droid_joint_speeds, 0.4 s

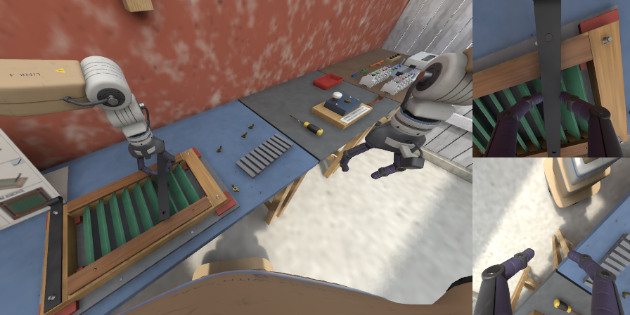R joints 143 55 -129 127 -78 25 90, 306 -363 187, 0 0 -100, 42 91 0, 54, tips 0 -36 146, 0 35 146. L joints 106 21 -114 85 -73 16 -104, 439 216 85, -1 0 -100, 22 -98 0, 23, tips 0 21 145, 0 -19 146. Torso joints 512. Base. Camera 98 -9 527, 64 -7 -76, -10 -99 0

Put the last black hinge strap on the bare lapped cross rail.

[0.00, 0.00, 0.00, 0.00, 0.00, 0.00, 0.00, 0.57, 0.000, 0.000, 0.000, 0.000, 0.000, 0.000, -0.05, -0.75, -0.07, -0.73, 0.04, 0.25, 0.58, 0.93, 0.000, 0.000, 0.000, 0.000, 0.000, 0.000, -0.001, 0.000, 0.000, 0.000]
